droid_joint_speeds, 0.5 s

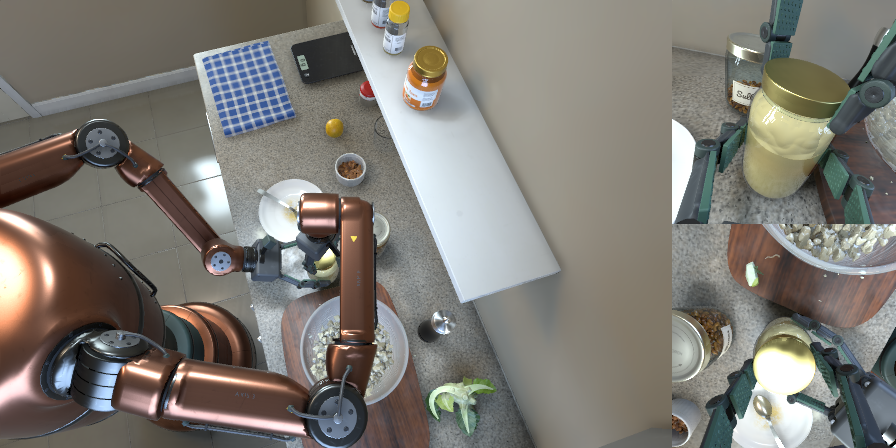R joints 29 80 -20 105 -95 99 127, 443 -418 140, 0 0 -100, -99 17 0, 71. L joints 88 -4 -113 83 -11 -44 -58, 442 -415 59, 47 -78 -41, -85 -52 0, 86. Torso joints 483. Camera 177 -589 1156, 32 17 -93, 47 -88 1

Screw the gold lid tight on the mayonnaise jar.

[0.00, 0.00, 0.00, 0.00, 0.00, 0.00, 0.00, 0.55, 0.00, 0.00, 0.00, 0.00, 0.00, 0.01, 0.00, 0.44, 0.000]
